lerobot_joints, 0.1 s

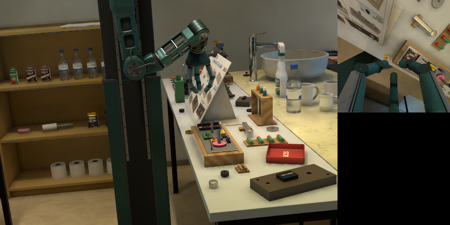R joints -91 -3 126 46 -113 109, 1 267 1003, -3 5 -100, 100 5 -3, 28, tips 0 -23 152, 19 11 152, -19 11 152. Torso joints 827. Base. Camera 1687 44 1373, -96 5 -26, 7 100 -7
{"j1.pos": -90.6, "j2.pos": -2.7, "j3.pos": 125.6, "j4.pos": 46.1, "j5.pos": -112.9, "j6.pos": 109.5, "grip.pos": 19, "thumb_x.pos": 0.0, "thumb_y.pos": -23.0, "thumb_z.pos": 152.2, "index_x.pos": 19.1, "index_y.pos": 11.0, "index_z.pos": 152.2, "middle_x.pos": -19.1, "middle_y.pos": 11.0, "middle_z.pos": 152.2, "t1.pos": 826.9, "forward.pos": 0.0, "left.pos": 0.0, "turn_left.pos": 0.0}

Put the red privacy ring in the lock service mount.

{"j1.pos": -90.6, "j2.pos": -2.7, "j3.pos": 125.6, "j4.pos": 46.1, "j5.pos": -112.9, "j6.pos": 109.5, "grip.pos": 20, "thumb_x.pos": 0.0, "thumb_y.pos": -23.5, "thumb_z.pos": 152.6, "index_x.pos": 19.5, "index_y.pos": 11.2, "index_z.pos": 152.3, "middle_x.pos": -19.5, "middle_y.pos": 11.3, "middle_z.pos": 152.3, "t1.pos": 826.9, "forward.pos": -53.3, "left.pos": 0.0, "turn_left.pos": 0.0}
